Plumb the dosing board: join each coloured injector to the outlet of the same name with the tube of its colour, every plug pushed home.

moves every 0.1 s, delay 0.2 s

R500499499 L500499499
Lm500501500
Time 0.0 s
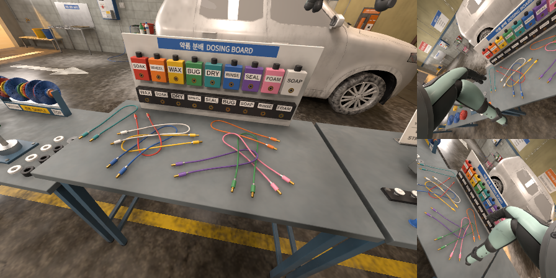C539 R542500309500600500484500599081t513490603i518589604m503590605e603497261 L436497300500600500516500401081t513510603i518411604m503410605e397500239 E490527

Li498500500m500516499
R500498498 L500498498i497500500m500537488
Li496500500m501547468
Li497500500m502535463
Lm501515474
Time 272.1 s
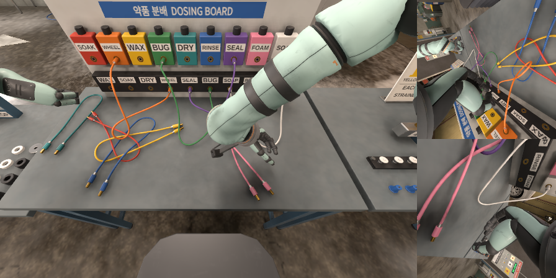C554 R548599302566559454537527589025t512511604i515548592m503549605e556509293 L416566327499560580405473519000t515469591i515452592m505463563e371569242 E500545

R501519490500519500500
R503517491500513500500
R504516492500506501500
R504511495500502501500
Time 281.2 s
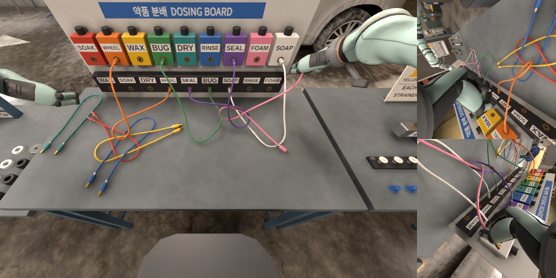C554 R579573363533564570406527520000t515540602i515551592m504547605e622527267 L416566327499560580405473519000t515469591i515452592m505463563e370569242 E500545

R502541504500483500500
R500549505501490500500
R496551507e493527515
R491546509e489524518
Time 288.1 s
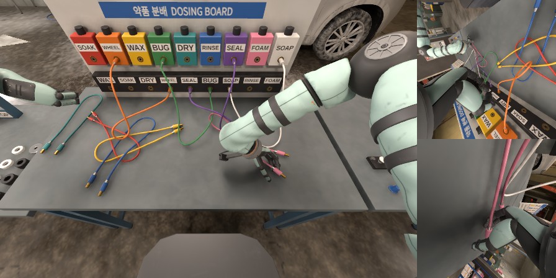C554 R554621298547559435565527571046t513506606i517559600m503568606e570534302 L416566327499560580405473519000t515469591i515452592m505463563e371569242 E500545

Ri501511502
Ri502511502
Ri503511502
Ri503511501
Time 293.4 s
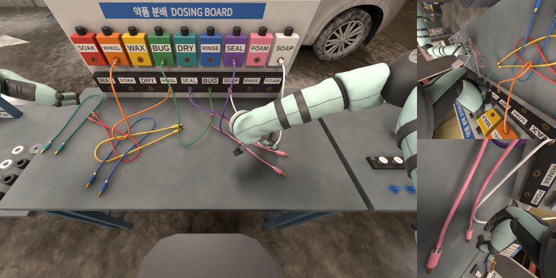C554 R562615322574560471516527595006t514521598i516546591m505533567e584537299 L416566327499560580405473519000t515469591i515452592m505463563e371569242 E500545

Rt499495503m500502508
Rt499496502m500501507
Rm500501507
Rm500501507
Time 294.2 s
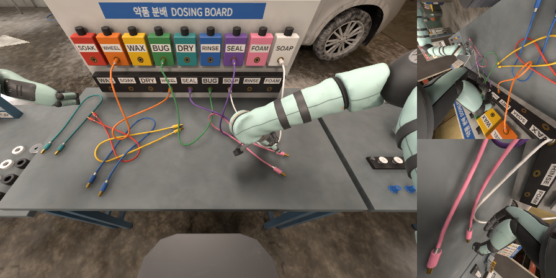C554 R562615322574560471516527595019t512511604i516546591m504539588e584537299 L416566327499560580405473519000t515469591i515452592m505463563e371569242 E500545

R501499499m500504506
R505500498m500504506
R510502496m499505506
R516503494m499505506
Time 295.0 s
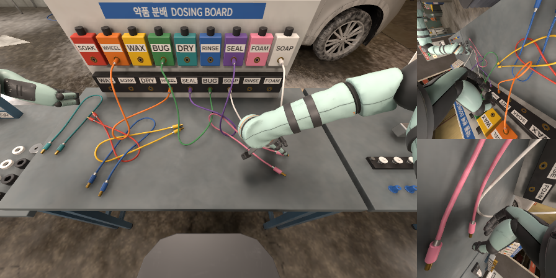C554 R569617319575559471516527595023t512511604i516546591m503548605e589538297 L416566327499560580405473519000t515469591i515452592m505463563e371569242 E500545

R508511496
R504510497
R501507499
R498503501
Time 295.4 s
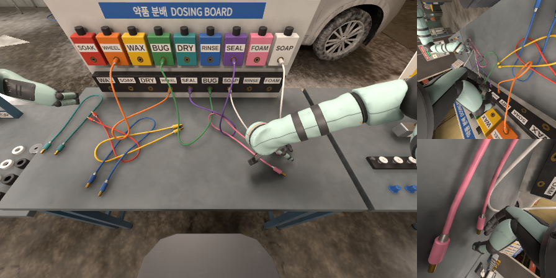C554 R574621317575559470516527595023t512511604i516546591m503549605e594541296 L416566327499560580405473519000t515469591i515452592m505463563e370569242 E500545

R494500502
R490499503
R487499503
R487499503
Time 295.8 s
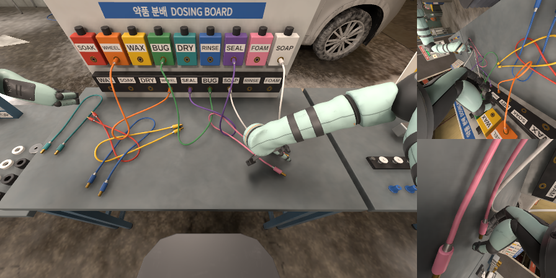C554 R572623318575559470516527595023t512511604i516546591m503549605e593543296 L416566327499560580405473519000t515469591i515452592m505463563e371569242 E500545

R489499504
R491499503
R494499502
R497499500
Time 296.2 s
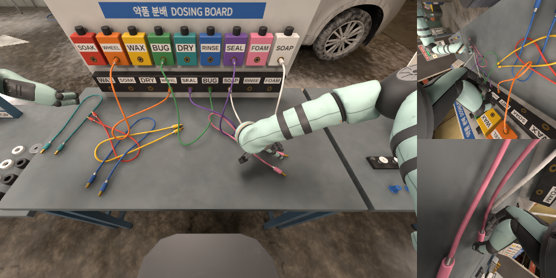C554 R566624320575559470516527595023t512511604i516546591m503549605e588544299 L416566327499560580405473519000t515469591i515452592m505463563e371569242 E500545

hold
hold
R500499497
R498498495
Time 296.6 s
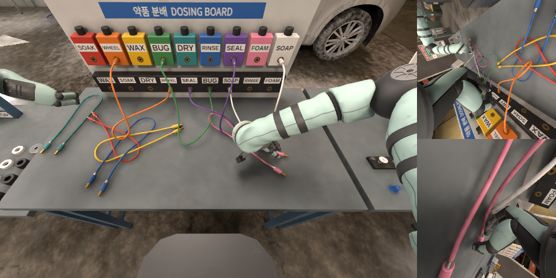C554 R565624321575559470516527595023t512511604i516546591m503549605e586544299 L416566327499560580405473519000t515469591i515452592m505463563e371569242 E500545

hold
hold
hold
hold
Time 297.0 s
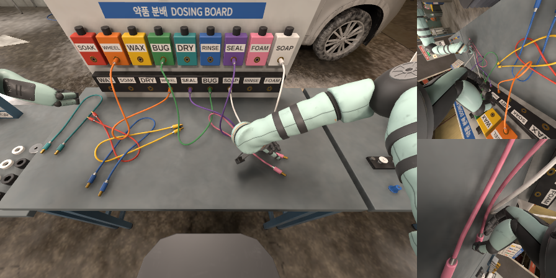C554 R564623320575559470516527595023t512511604i516546591m503549605e585543299 L416566327499560580405473519000t515469591i515452592m505463563e371569242 E500545

R500499496
R499499493
hold
hold
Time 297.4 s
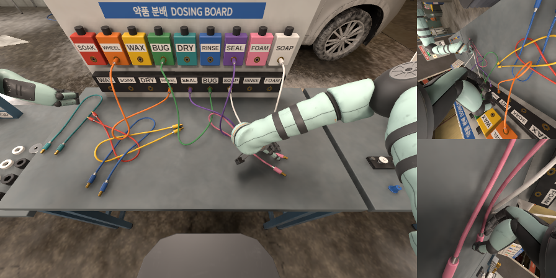C554 R564624319575559470516527595023t512511604i516546591m503549605e585543299 L416566327499560580405473519000t515469591i515452592m505463563e371569242 E500545

hold
Rt500518500
Rt502529497
Rt503530495
Rt505531489
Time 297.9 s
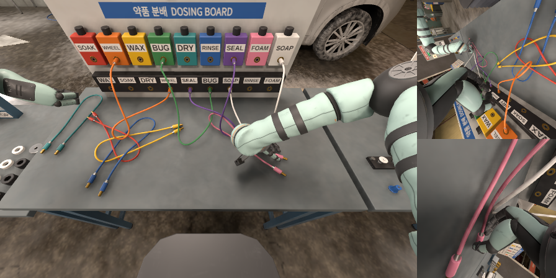C554 R564624318575559470516527595023t512512604i516546591m503549605e585543300 L416566327499560580405473519000t515469591i515452592m505463563e371569242 E500545

Rt506535482
Ri501496498m501497499
Rt505530483i501494498m501494498
Rt504529484i501492498m502490497
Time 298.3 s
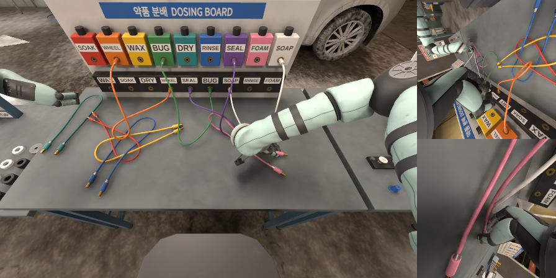C554 R564623318575559470516527595007t513531605i515550592m503551606e585543300 L416566327499559580405473519000t515469591i515452592m505463563e371569242 E500545

Rm501487495
hold
hold
Re506510499
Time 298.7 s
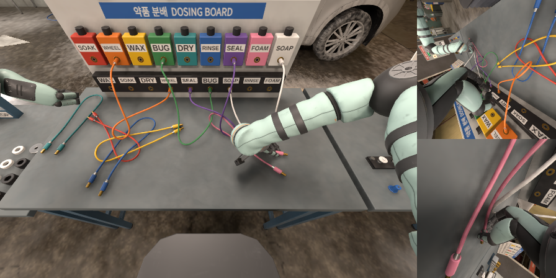C554 R564623318575559470516527595006t513533604i515551592m504552607e585543300 L416566327499560580405473519000t515469591i515452592m505463563e371569242 E500545

R501501499t505529484e514522496
Re517528494
Rt504529484e516530493
Re514529493
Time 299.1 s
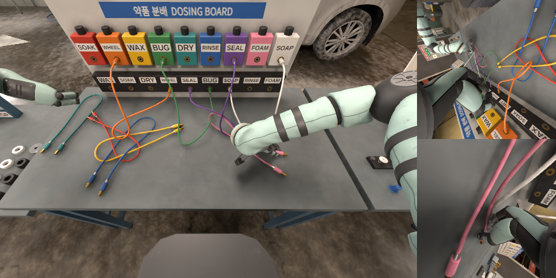C554 R564623318575559470516527595006t514533604i515551592m504552606e588547299 L416566327499559580405473519000t515469591i515452592m505463563e371569242 E500545

hold
Rt503529484
hold
hold
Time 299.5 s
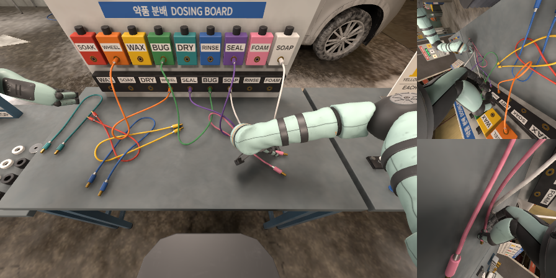C554 R564623318575559471516527595006t514533604i515551592m504551606e593556297 L416566327499560580405473519000t515469591i515452592m505463563e371569242 E500545

R504491498500497500500
R506482497500492500500e509484497
R507478498500486500500
R508477500500481500500
R510479502500479500500
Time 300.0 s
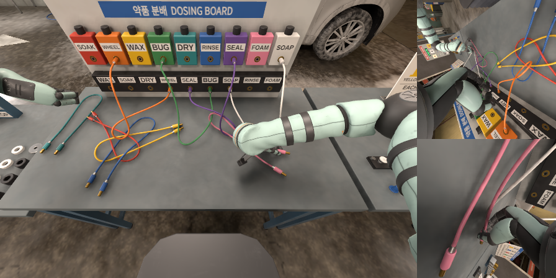C554 R565619318577559475510527596006t514533604i515551593m504552607e595553295 L416566327499560580405473519000t515469591i515452592m505463563e371569242 E500545

R513481505500478500500
R514483507500478500500
R515485509500478499500e533503471
R516486512500478499500
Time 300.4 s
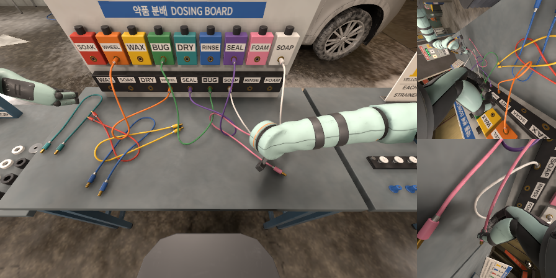C554 R569611320580560500480527594006t514533604i515552593m504551607e607552288 L416566327499559580405473519000t515469591i515452592m505463563e371569242 E500545

R516487515500478500500
R515489515500477500500
R514489514501477500500
R512490513501478500500
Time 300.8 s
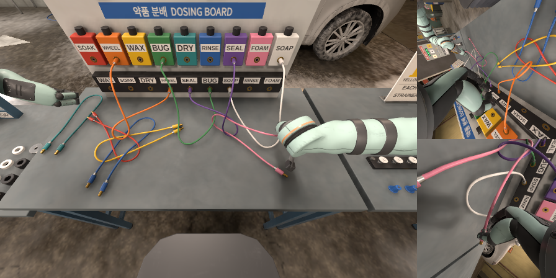C554 R575605327576559526451527583006t514533604i515552593m504551606e621550275 L416566327499560580405473519000t515469591i515452592m505463563e370569242 E500545

R511490513500478500500
R510492515500477500500
R508493518500477500500
R506494520499478501500
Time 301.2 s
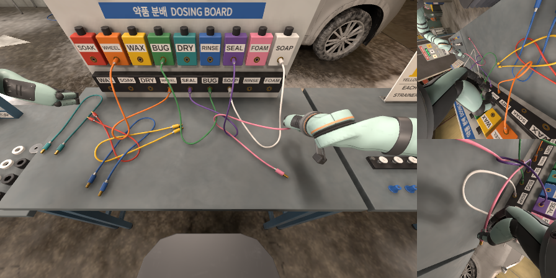C554 R579601333566559548429527565006t514533604i515552593m504551606e628544262 L416566327499560580405473519000t515469591i515452592m505463563e370569242 E500545

R505494521499478501500
R505496521500477501500
R504497521500478501500
R503498520500480500500
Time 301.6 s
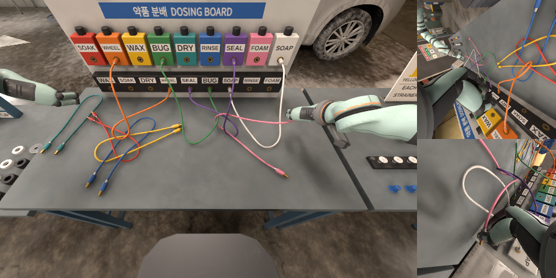C554 R581598343543559568410528533006t514533604i515552593m504551606e630539257 L416566327499560580405473519000t515469591i515452592m505463563e370569242 E500545

R503498520501481500500
R501502524501484500500
R499510531501489500500
R492516532501494500500
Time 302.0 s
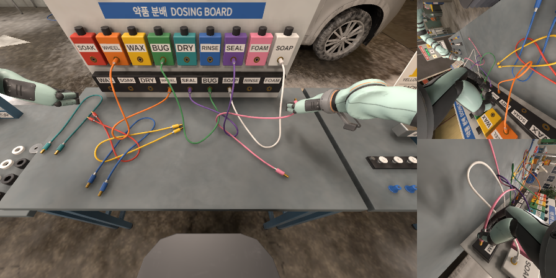C554 R582598352522560577404527507006t515533604i515552593m503551606e628537260 L416566327499560580405473519000t515469591i515452592m505463563e370569242 E500545

R483519529
R477514523
R474506516
R478500511
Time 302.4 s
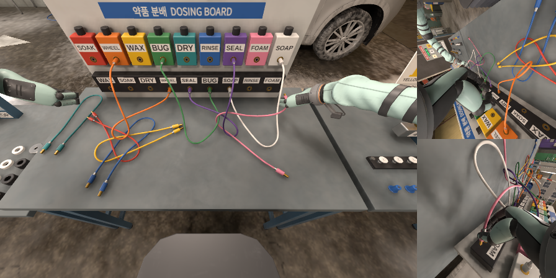C554 R579603365511559580404527494006t515533604i515552593m504551606e623547272 L416566327499560580406473519000t515469591i515452592m505463563e370569242 E500545

R487499510
R494499507
hold
hold
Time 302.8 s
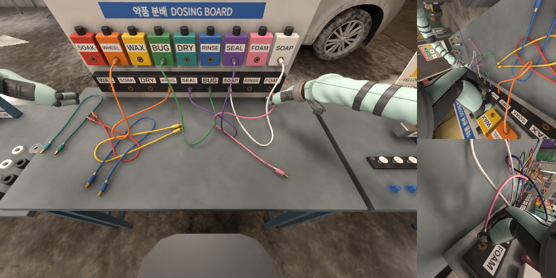C554 R570607374511558580404527494006t515533604i515552593m504551606e617549279 L416566327499560580405473519000t515469591i515452592m505463563e371569242 E500545

hold
hold
R499498499
hold
R500498499
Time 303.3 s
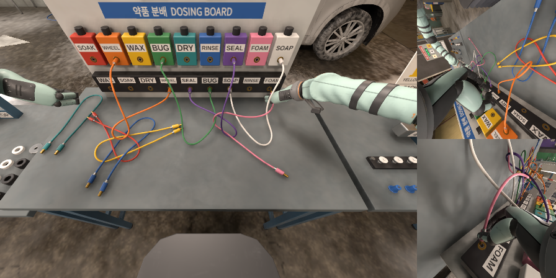C554 R569607374511558580404527494006t515533604i515552593m504551606e616549280 L416566327499560580405473519000t515469591i515452592m505463563e370569242 E500545

hold
hold
R500497502499494500500
R501496506499490500500
R501498506500493501500
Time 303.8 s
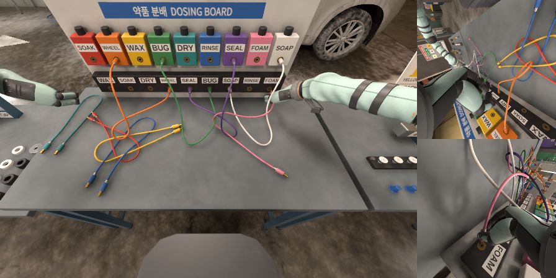C554 R569606375510559580404527492006t515533604i515552593m504551606e616549280 L416566327499560580405473519000t515469591i515452592m505463563e370569242 E500545

R500499504
R500498503
R501498503
R500498503
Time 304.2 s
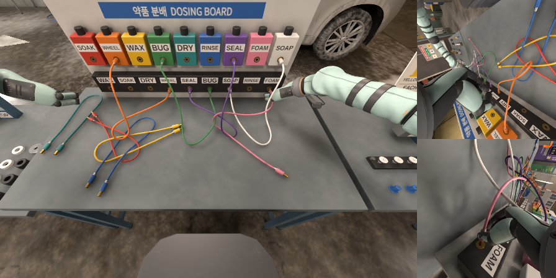C554 R569606377503559581405526484006t515533604i515552593m504551606e614555281 L416566327499560580405473519000t515469591i515452592m505463563e370569242 E500545

R500498503
hold
hold
hold
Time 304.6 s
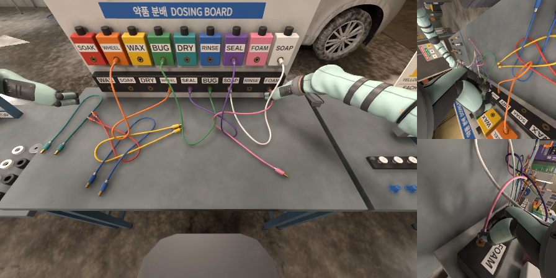C554 R569606379503559581405527484006t515533604i515552593m504551606e613555282 L416566327499559580405473519000t515469591i515452592m505463563e370569242 E500545

R501499503
R501500505
R501500506
R502500508i501494499
R502500507
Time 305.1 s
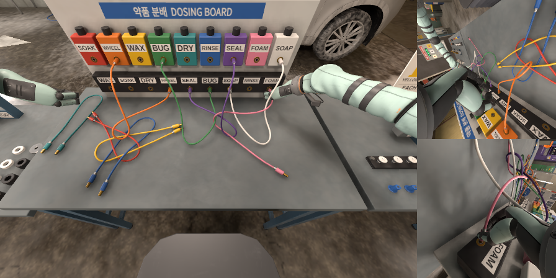C554 R569606380503559581405527484006t515533604i515552592m504551606e613556283 L416566327499559580405473519000t515469591i515452592m505463563e371569242 E500545

R503500508t501528484
R504501510500500500500t500528484
R504501511t499528484
R504502513i500496500
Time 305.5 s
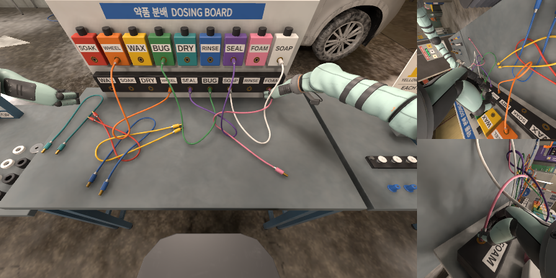C553 R569606382502559581405527483006t515534604i516553592m504551606e611557286 L416566328499559581405473519000t515469591i515452592m505463563e371569243 E500545

R504503512
R504502510
hold
R503502510
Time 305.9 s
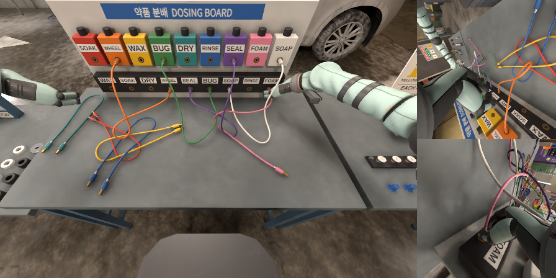C553 R570606384502559581405526483006t515535603i516555591m504553607e610559287 L416566328499559581405473519000t515469591i515452592m505463563e371570244 E500545

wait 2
R502501506
R502500502
R501500498
R501499496
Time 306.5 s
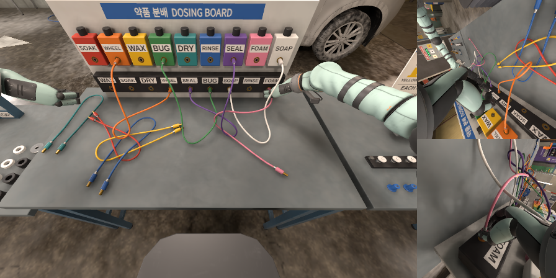C553 R570606384502559581405527483006t515536603i516555591m504553607e610559287 L416566328499559580405473519000t515469591i515452592m505463563e371569243 E500545

R500499496t502526485
R500499496
Rt502526485
hold
